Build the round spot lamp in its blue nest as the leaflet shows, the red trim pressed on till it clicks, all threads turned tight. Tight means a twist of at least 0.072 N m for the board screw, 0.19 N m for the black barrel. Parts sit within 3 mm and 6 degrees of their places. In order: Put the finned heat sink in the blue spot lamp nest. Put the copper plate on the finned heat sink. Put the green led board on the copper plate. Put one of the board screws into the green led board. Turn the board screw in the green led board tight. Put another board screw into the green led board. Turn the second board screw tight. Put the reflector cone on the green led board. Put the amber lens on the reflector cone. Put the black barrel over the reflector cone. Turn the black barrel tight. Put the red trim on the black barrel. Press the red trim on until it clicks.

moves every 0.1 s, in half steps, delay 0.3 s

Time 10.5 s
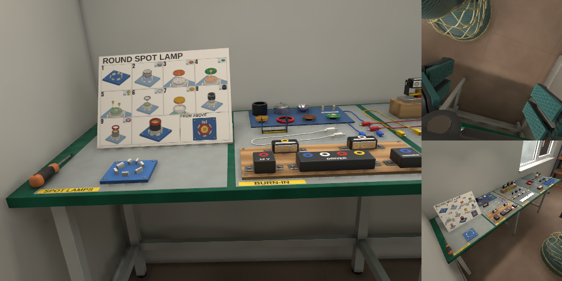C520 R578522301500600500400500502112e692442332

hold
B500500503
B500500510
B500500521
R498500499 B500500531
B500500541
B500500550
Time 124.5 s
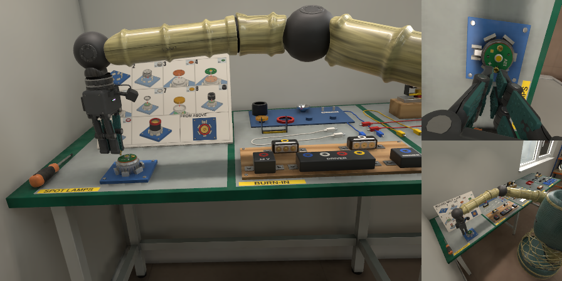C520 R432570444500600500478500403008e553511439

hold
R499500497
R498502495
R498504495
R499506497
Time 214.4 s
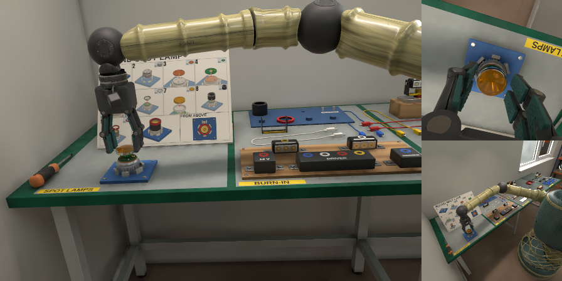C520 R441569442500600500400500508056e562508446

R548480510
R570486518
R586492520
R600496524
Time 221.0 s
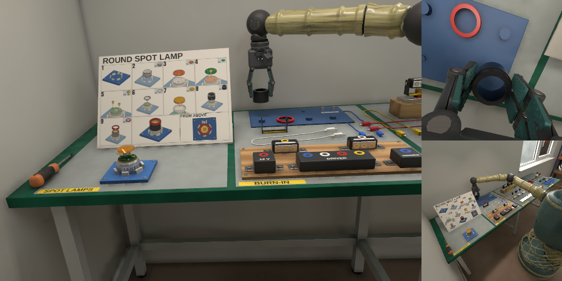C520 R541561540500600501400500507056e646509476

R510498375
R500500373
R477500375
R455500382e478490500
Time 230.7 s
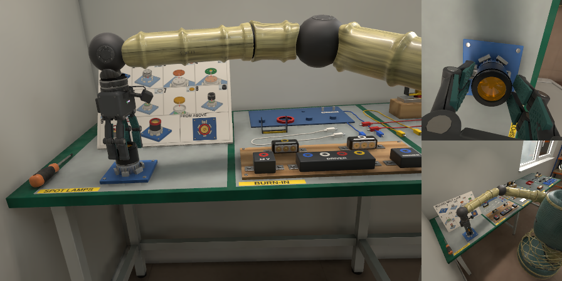C520 R441572442500600500485500401064e562517449

hold
R500500500500504500490
R498500499500538500500e501484496
R498500499500578500500
R500500500500598500495
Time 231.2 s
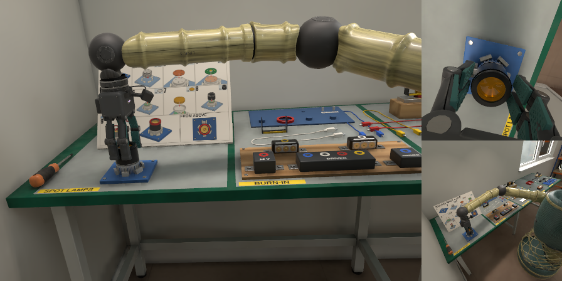C520 R442571442500600500487500401064e562517449

R500500500500600500500
R500498500500600500500
R500498500500600500500
R500498500500600500500
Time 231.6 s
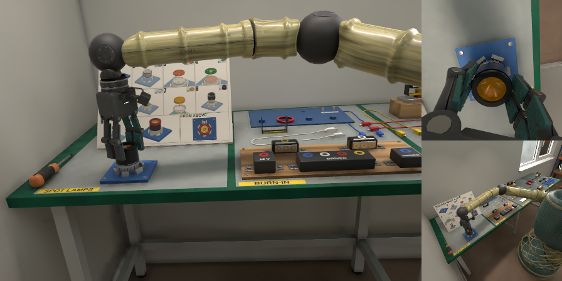C520 R441572442500600500434500425056e562513448

R500498500501600498500
R500498500501600498500
R500498500500602500500
R500498500500602500500
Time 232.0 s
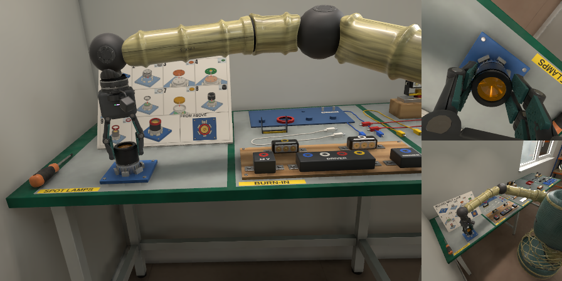C520 R441572442500600500400500491056e562510447

R500498500500600500500
R500498500501602498500
R503498499500604500500
R503498499500604500500e500472489
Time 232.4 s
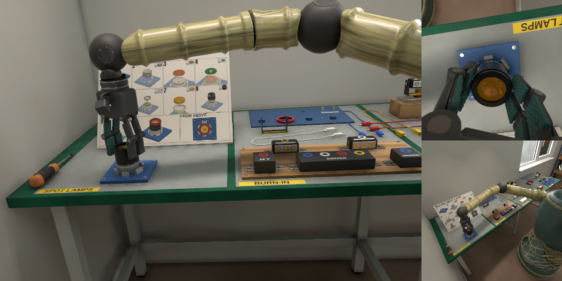C520 R441572442500600500422500563056e562507446

R501498498498606499500
R498498499498604499500
R500498500500604500500
R500498500500604500500
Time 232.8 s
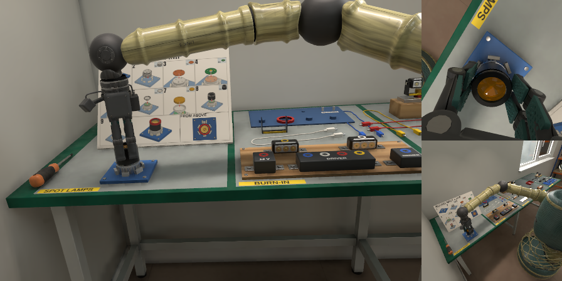C520 R441572442500600500490500600056e562502443

R501498498500606500500
R501498498500606500500
R501498498498604499500
R500498500498604499500
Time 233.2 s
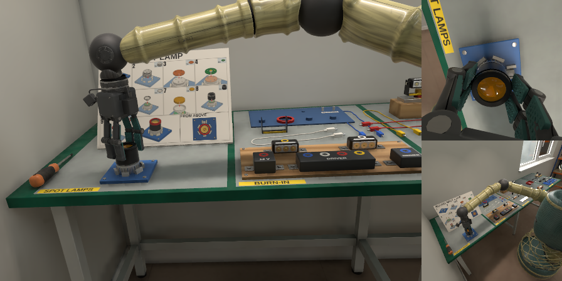C520 R441572442500600500565500576056e561497441

R498498499500604500500
R498498499501604498500
R499496497500606500500e491468473
R499496497500606500500
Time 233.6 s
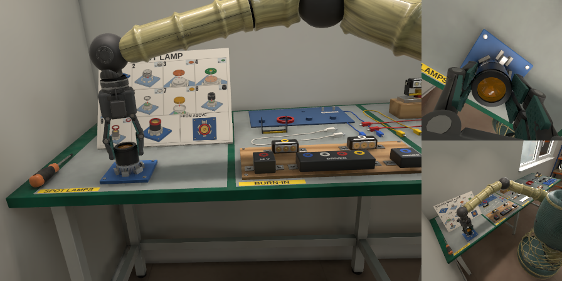C520 R441572442500600499600500506056e560492437

R501496498500606500500
R500498500500598500510
R500498500500526500508e499500502
R500498500500440500500
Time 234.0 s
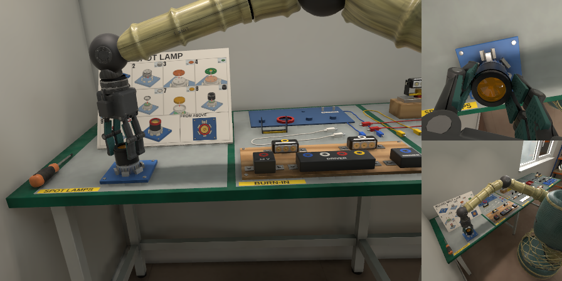C520 R441572442500600499574500432056e559486432

R501502503500400500500
R500502500502394501500
R499498497502394501500
R500500500500396500500
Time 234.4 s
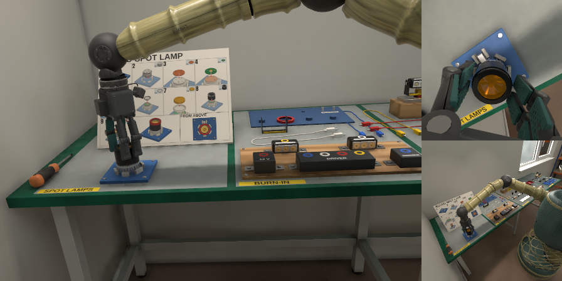C520 R441572442500600499575500434064e559489434

R502502501500396500500
R501502498500394500500
R501498498500396500500
R500500500500396500500
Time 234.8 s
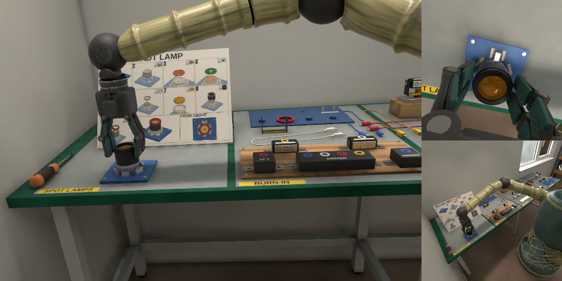C520 R441572442500600500598500518064e561494439

R500502500500396500500
R500500500500396500500
R500500500499396502500
R500500500500394500500
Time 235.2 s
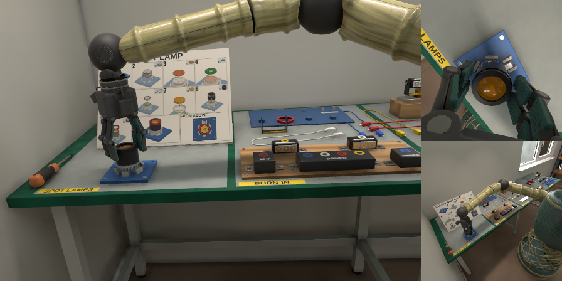C520 R441572442500600500563500578064e561500442

R500500500500396500500
R498500499500396500500
R502500501500400500500
R502500501500400500500
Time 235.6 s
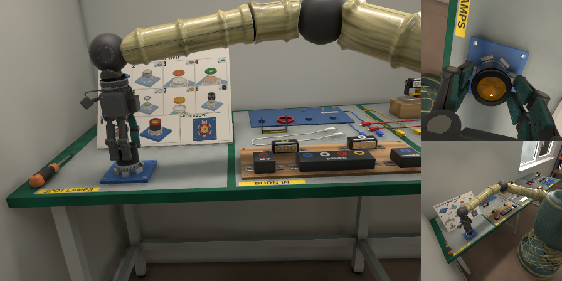C520 R441572442500600500488500599064e562505445

R501500498500400500500
R499500497500400500500
R498500499500400500500
R500500500500400500500
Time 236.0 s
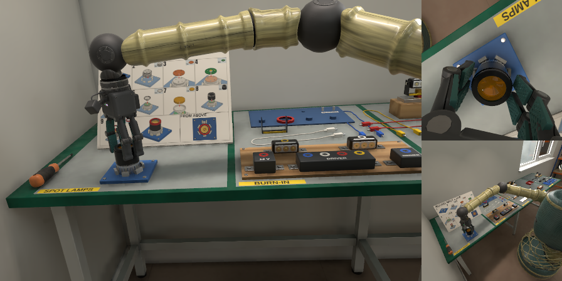C520 R441572442500600500422500563064e562509447

R500500500500400500500
R500500500500400500500
R501500498500400500500
R501500498500400500500
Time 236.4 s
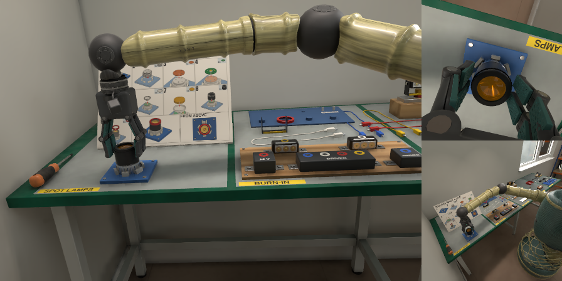C520 R441572442500600500400500491064e562513447

R500500500500400500500
R500500500500400500500
R500500500500404500500
R500500500500436500500e501514503
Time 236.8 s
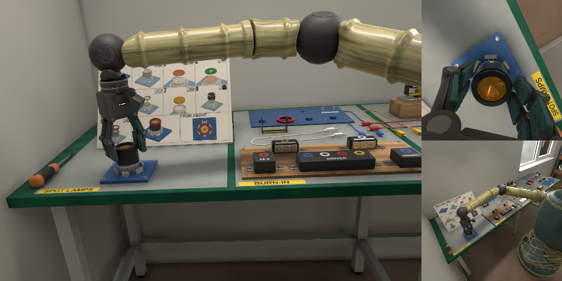C520 R441572442500600500434500425064e562516448

R500500500500474500500
hold
hold
hold
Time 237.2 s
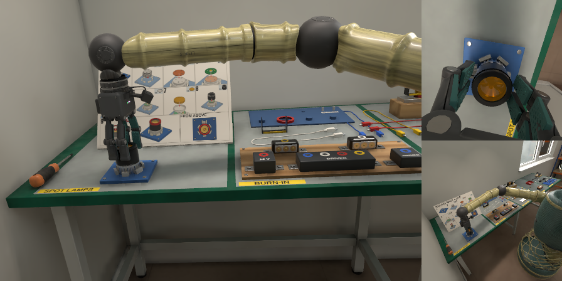C520 R441572442500600500486500401064e562518449

hold
R501500498500542500489e501488498
R501500498500586500500
R498498499500600500500
R500498500500600500500
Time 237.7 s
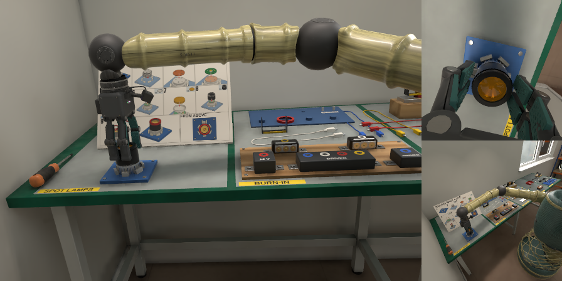C520 R441572442500600500482500402064e562517449

R500498500500600500500
R500498500500600500495
R500498500500600500500
R500498500500600500500
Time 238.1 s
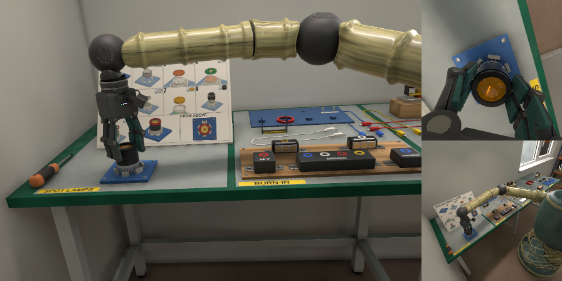C520 R441572442500600500415500448056e562514448

R500498500500600500500
R500498500501600498500
R500498500501600498500e500474489
R501498498500600500500
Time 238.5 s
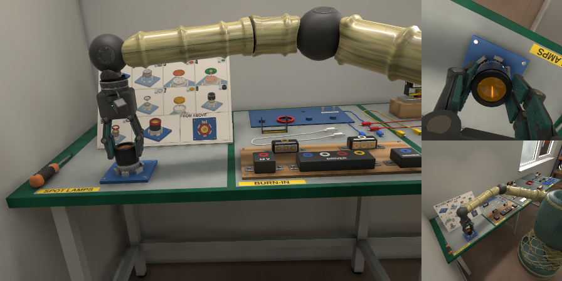C520 R441572442500600500401500512056e562511447

R501498498500600500500
R502498501500600500500
R502498501501602498500
R500498500501604498500
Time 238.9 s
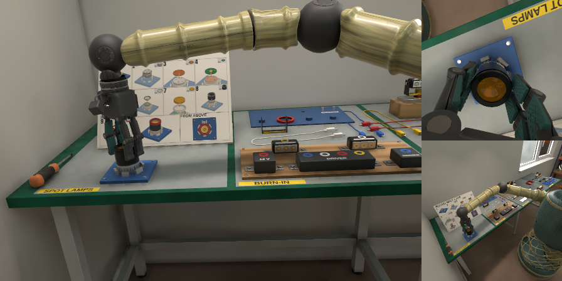C520 R441572442500600500437500578056e562506445

R500498500500606500500
R500498500500606500500
R501498498500604500500
R501498498500604500500
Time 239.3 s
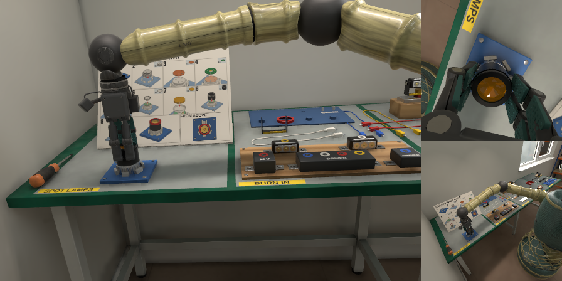C520 R441572442500600500510500599056e562502443

R501498498500606500500
R500498500500604500500
R500498500500604500500
R500496500500606500500
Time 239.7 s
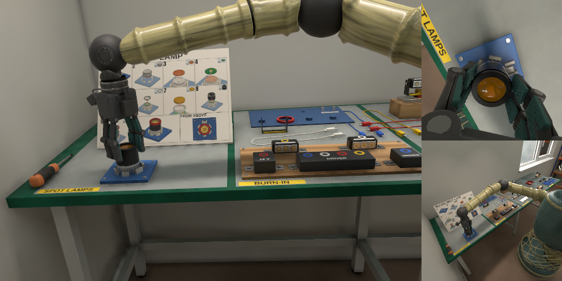C520 R441572442500600500579500562056e561497441

R501496498500606500500
R499496497500604500500
R499496497500604500500
R498496499500606500500e491470473
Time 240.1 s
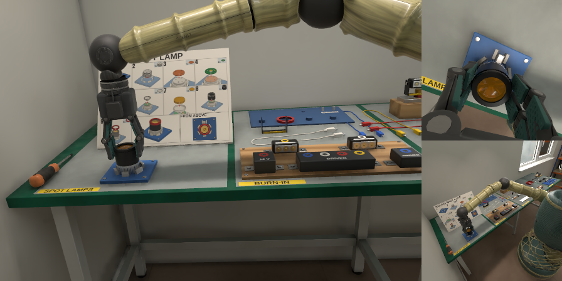C520 R442572442500600500599500486056e560492438

R498496499500600500510
R498496499500526500508
R500498500500442500500
R502502501500400500500
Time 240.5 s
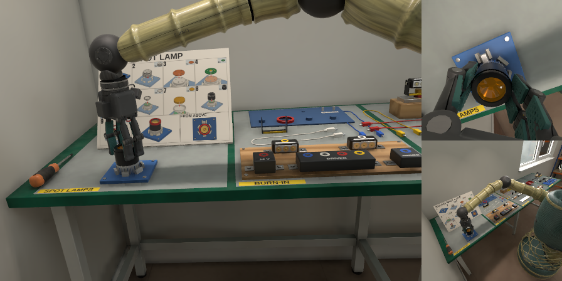C520 R442572442500600500559500419056e558487432

R500502500499392502500
R500500500499392502500
R502500501500392500500
R501500498500394500500
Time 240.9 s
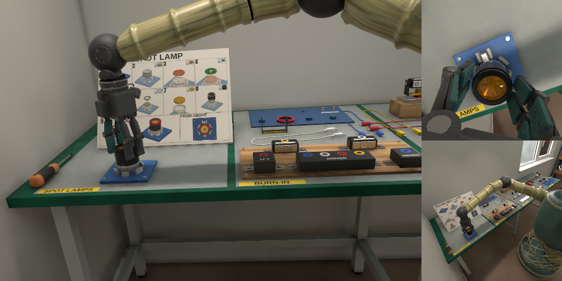C520 R441572442500600500587500451064e560491436

R500500500500396500500
R501500503502398501500
R500502500499398502500
R499500497500398500500e505516508
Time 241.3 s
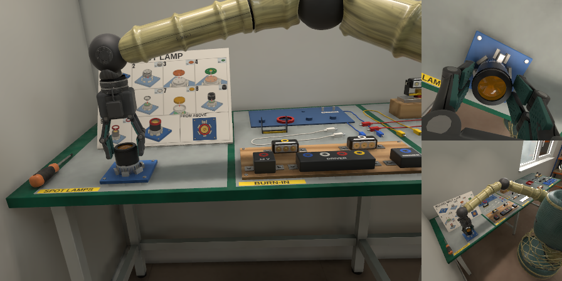C520 R441572442500600500596500529064e561497441

R501502498500398500500
R500500500500398500500
R500500500500398500500
R500500500500398500500
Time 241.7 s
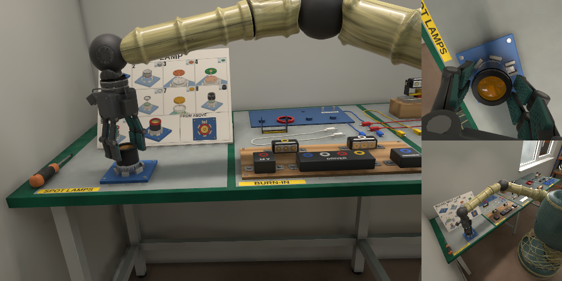C520 R441572442500600500547500588064e562502443

R500500500500398500500
R502500501500398500500
R500500500499398502500
R498500499499398502500
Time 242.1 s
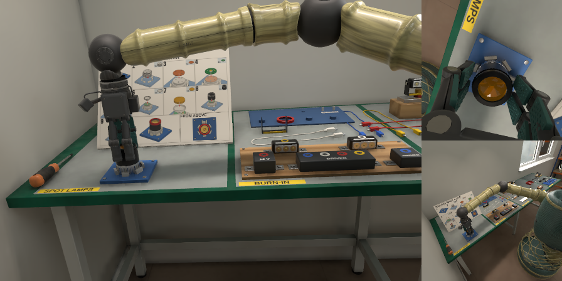C520 R441572442500600500471500596064e562506445

R500500500500398500500
R501500498500398500500
R501500498500398500500
R500500500500396500500
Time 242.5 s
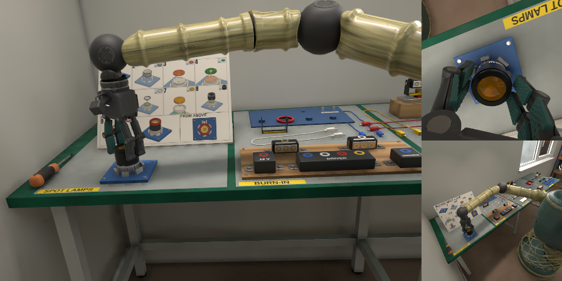C520 R441572442500600500412500547064e562510447

R500500500500398500500
R501500498500398500500
R500500500502398501500
R500500500500402500500
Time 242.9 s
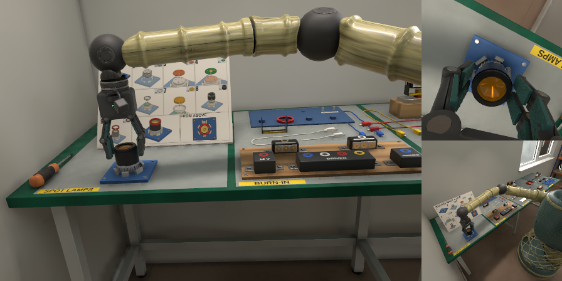C520 R441572442500600500404500471064e562514448

R500500500500436500500
hold
hold
hold
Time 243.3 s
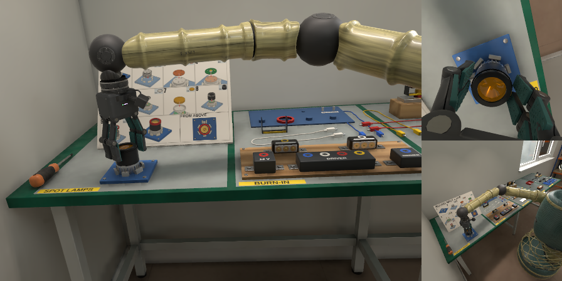C520 R441572442500600500448500415064e562516448

R500500500500544500489e500476494
R501498498500588500500
R499496497500602500500
R500498500500604500500
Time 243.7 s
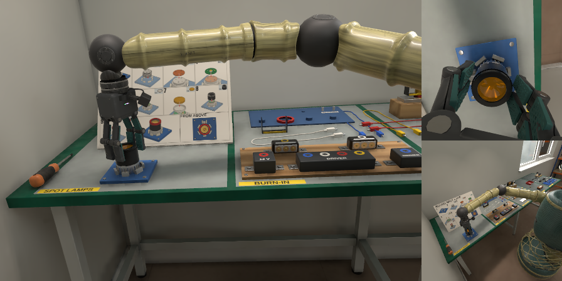C520 R441572442500600500447500415064e562514448

R500498500500602500500
R500498500500602500495
R500498500500604500500
R500498500500604500500
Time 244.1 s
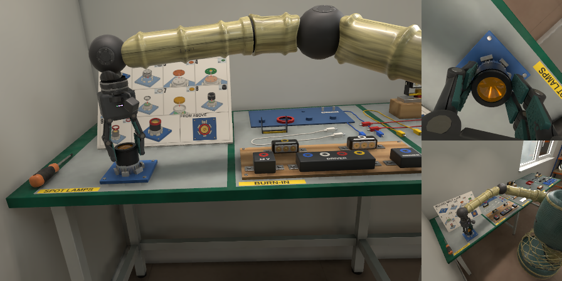C520 R441572442500600500403500476056e562510447

R501498498500604500500
R501496498500604500500
R501496498500602500500
R500496500500602500500e498474489
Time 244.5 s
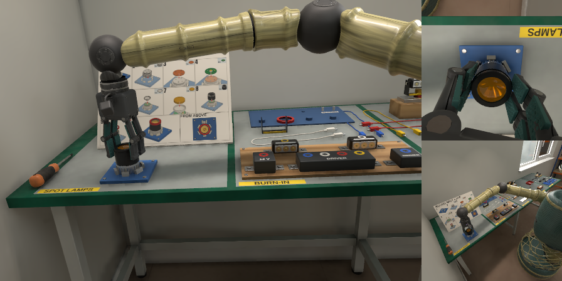C520 R441573442500600500415500552056e562507445

R500496500500604500500
R500496500500604500500
R500498500500602500500
R500496500500602500500
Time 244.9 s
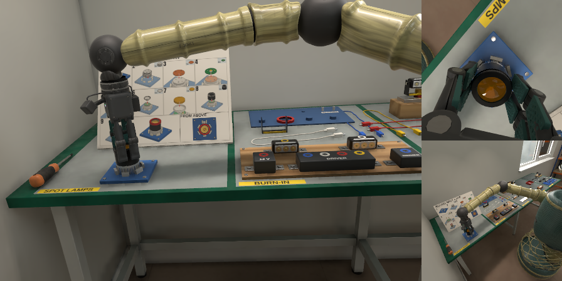C520 R441573442500600500477500597056e562502443

R501496498501604498500
R501496498500604500500
R501496498500602500500
R501496498498602499500e495472481
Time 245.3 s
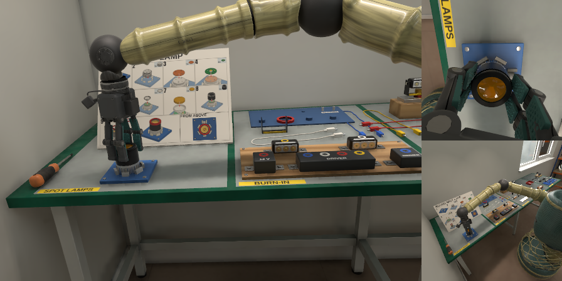C520 R441573442500600500553500585056e561497441

R500496500500606500500
R498496499500610500500
R499496497500610500500
R499496497501610498500
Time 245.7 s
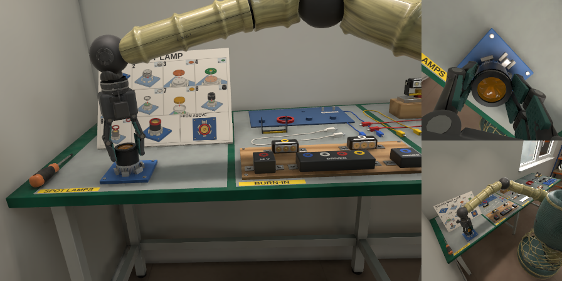C520 R441573442500600500599500512056e560491437

R500498500500610500500
R500498500500606500500
R501498498498578499500
R499498497500546500500
